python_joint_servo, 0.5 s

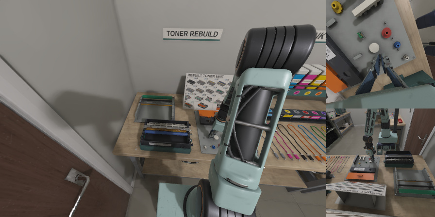R joints 9 32 -14 120 16 30 -111, 415 -148 918, 0 1 -100, -97 26 0, 8. Torso joints 423. Base. Camera 1 142 1562, 71 6 -70, 8 -100 0
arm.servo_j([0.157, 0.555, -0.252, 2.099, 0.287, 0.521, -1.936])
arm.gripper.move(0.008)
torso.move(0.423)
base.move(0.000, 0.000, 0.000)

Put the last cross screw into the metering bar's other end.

arm.servo_j([0.127, 0.432, -0.231, 2.115, 0.186, 0.613, -2.020])
arm.gripper.move(0.005)
